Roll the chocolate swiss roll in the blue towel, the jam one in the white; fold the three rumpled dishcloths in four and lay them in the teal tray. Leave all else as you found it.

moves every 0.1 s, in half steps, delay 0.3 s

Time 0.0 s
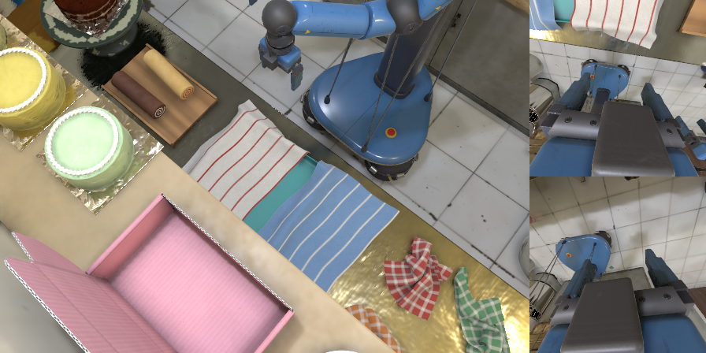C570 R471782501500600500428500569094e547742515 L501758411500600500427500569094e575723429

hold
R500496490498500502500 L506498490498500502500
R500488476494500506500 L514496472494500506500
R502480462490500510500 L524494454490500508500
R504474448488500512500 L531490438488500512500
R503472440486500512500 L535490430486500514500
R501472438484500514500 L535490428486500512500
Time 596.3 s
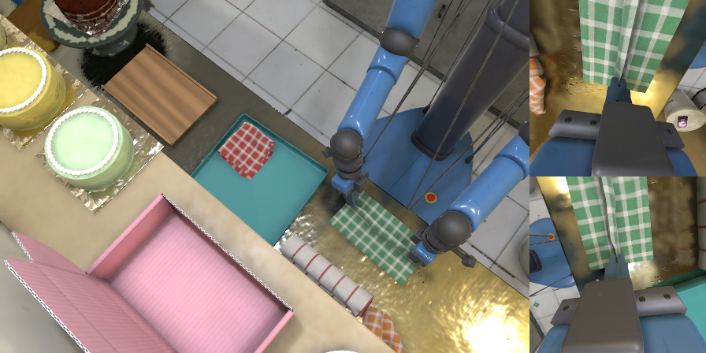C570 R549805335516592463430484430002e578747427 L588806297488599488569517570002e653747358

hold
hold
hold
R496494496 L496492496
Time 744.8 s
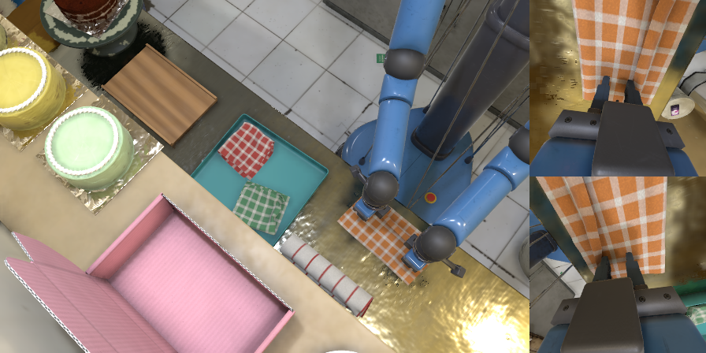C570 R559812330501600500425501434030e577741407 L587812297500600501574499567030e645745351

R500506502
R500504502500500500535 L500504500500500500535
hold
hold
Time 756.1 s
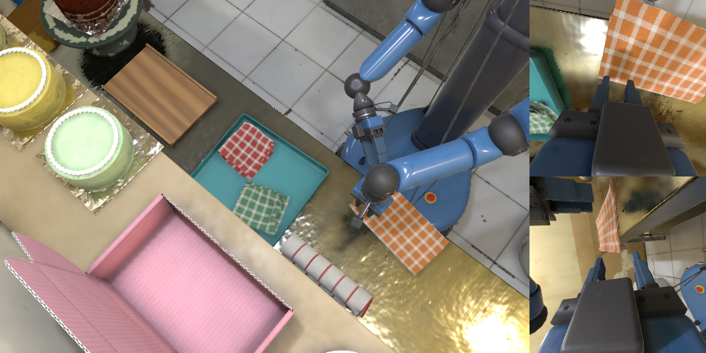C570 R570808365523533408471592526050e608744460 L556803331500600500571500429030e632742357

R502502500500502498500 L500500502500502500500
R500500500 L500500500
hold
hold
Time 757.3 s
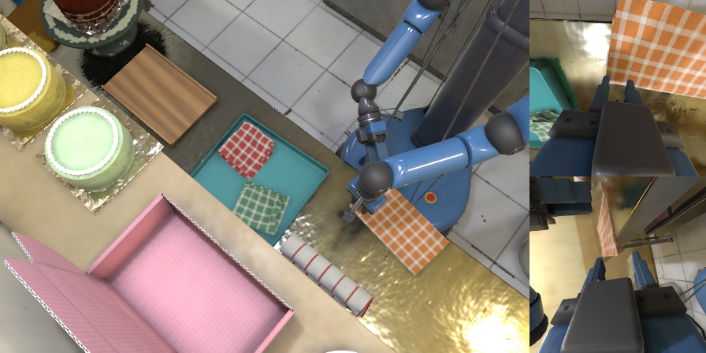C570 R572811361518530406478594526050e605744462 L554805333500600500564500423030e631742357

R508504480 L502508500
R506504480 L500508500
R506504482 L500506500
R504504482 L500506500
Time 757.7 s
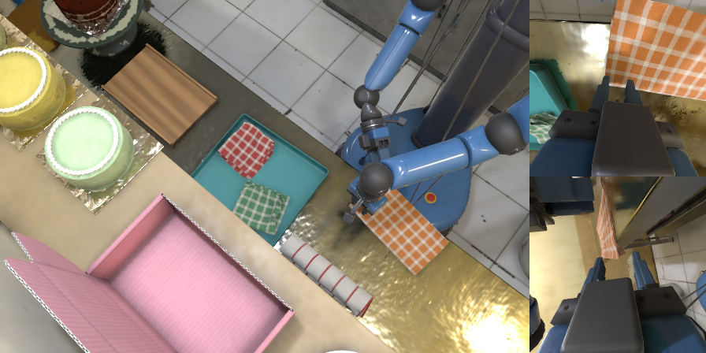C570 R574812357518530406478594526050e601745463 L555807333500600500564500423030e631742357

R504504480 L500508500
R502504482 L500508500
R502504488 L500506500
R500502492500500500482
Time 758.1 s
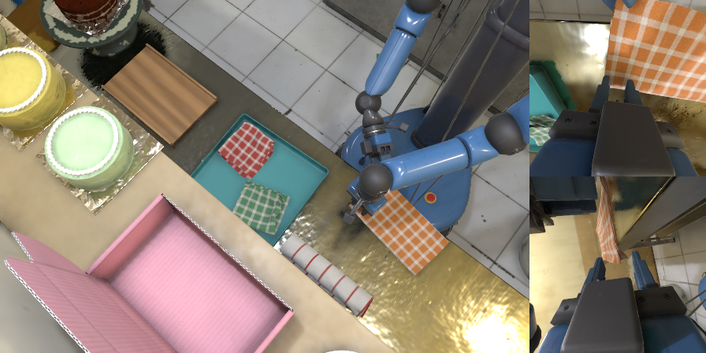C570 R575813353518530406478594526050e598746461 L555808333500600500564500423030e631742357

R500498496 L500504500
R502496498500500500466 L500506500
R502496500 L500506500
R500494500500500500460 L500504500
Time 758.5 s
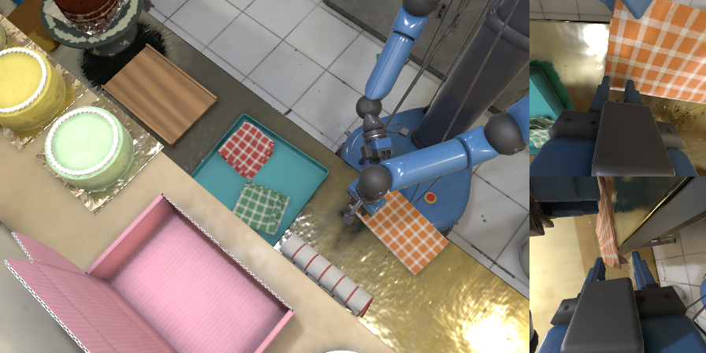C570 R575813350518530406478594526050e596746460 L555810333500600500564500423030e631742357

R500494500500500500472 L500504500
R500494500
hold
L500500500
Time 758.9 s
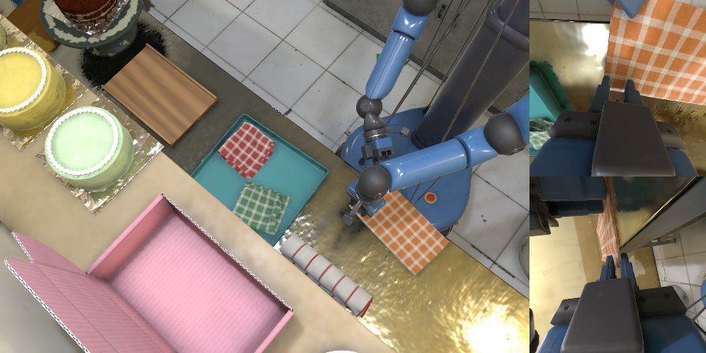C570 R575812350518530406478594526006e596746460 L555811333500600500564500423030e630742357

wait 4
L500504500
L500506500
L500506500
hold
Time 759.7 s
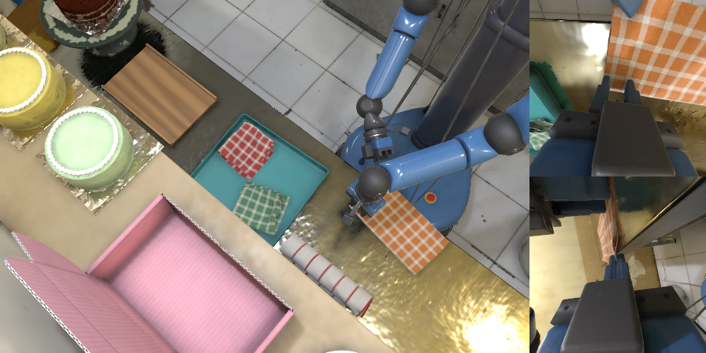C570 R575812350518530406478594526002e596746460 L555811333500600500564500423030e630742357

L502506500
hold
hold
L502506500500500500490
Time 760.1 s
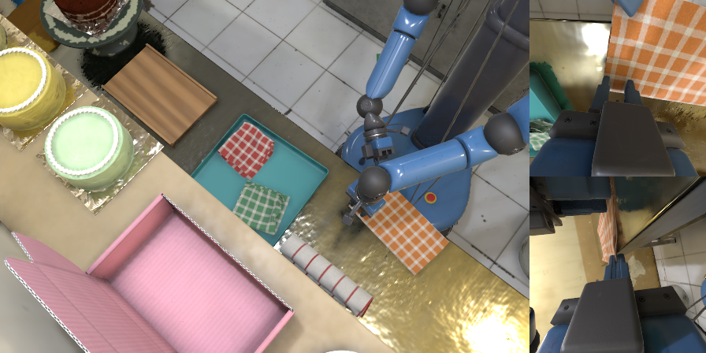C570 R575812350518530406478594526002e596746460 L555812333499600500564500423030e630742357

L502506500500500500490
L502506500500500500490
hold
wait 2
L502506500500500498490
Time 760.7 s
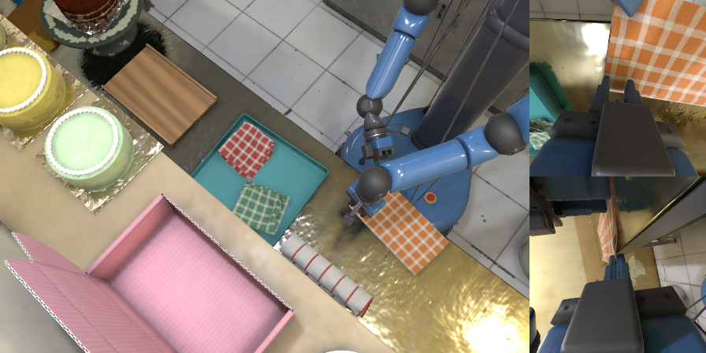C570 R575812350518530406478594526002e596746460 L555812333499600500564501423030e630742357

L502506500500500498496
hold
hold
L502508500500500500492
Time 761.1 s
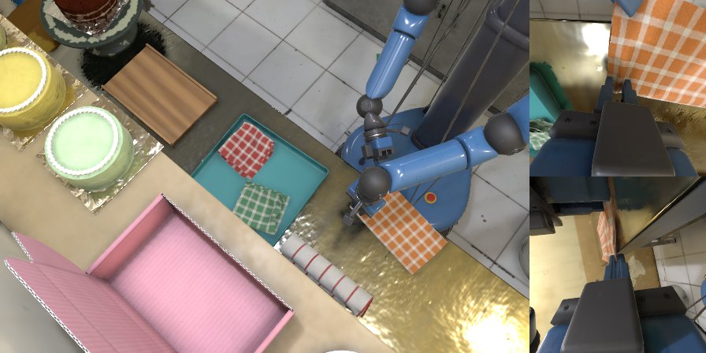C570 R575812350518530406478594526002e596746460 L555812333499600500564501423020e630742357

L502506500500500500492
L502506500498500500495
hold
hold
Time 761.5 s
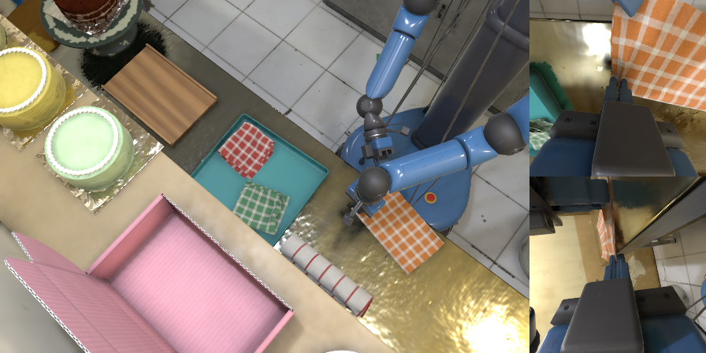C570 R575812350518530406478594526002e596746460 L554812333499600500564501423007e630742357

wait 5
R500486502504500506500 L504496500500498496500
R502474502510500512500 L508482500498496494500
R502462502514502516500 L508466502496496494500
R502454504516502520500 L510458502496494492500
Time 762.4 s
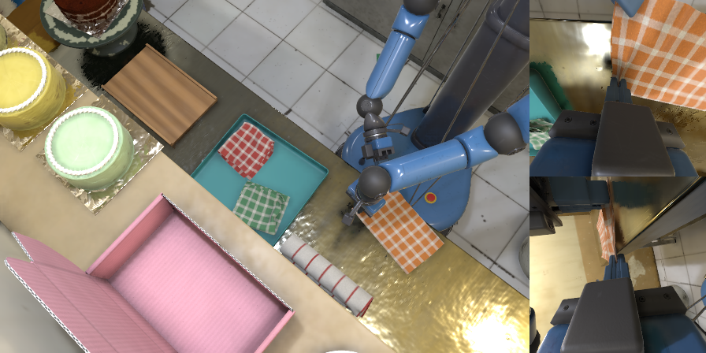C570 R575812350518530406478594526002e596746460 L554812333499600500564500423004e630742357

R502454506516500522500 L512460502498490494500
R502460506516498522500 L514464500502488498500
R502464506514494522500 L516468498504488500500
R502468506514490522500 L514470498504486500500
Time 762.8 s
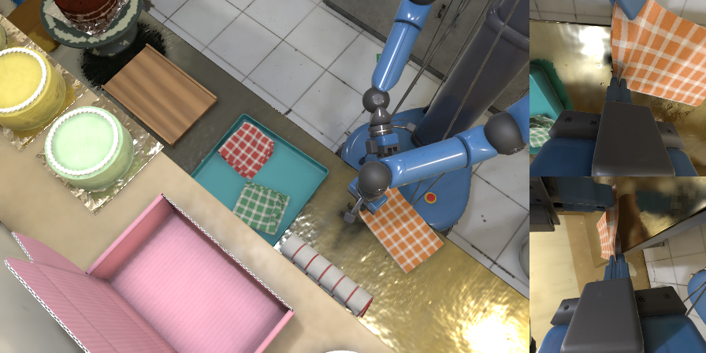C570 R575804350513541410468588535002e598744468 L556806333504600498567496426004e630742358

R504470508514486522500 L516472498504482502500
R504472508514484522500 L518474498506480504500
R504474508514482522500 L520474498506480504500
R504474508512480522500 L520476498506480504500
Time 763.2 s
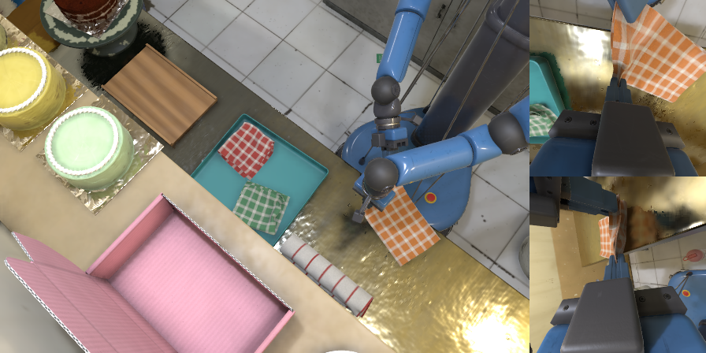C570 R576796352509553415452577543002e597742473 L559798333505600500574497433004e633743358

R506476510512478520500 L518478498508478506500
R506476510512478520500 L520480498508478506500
R504478508510478520500 L520480500506478506500
R506480508508480520500 L520482500506478506500
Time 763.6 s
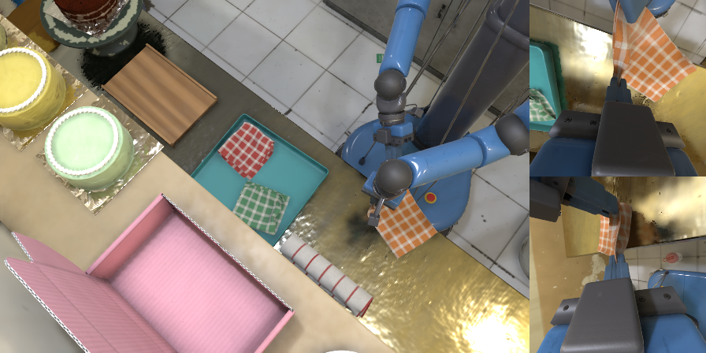C570 R577790354511563423435563542002e597742474 L564792333501600505583502444004e637744358

R506480510508480518500 L520482500504478506500
R504480510508480518500 L520482500504480506500
R504480508506480520500 L520482502504480508500
R506478508506480522500 L522484502504478508500
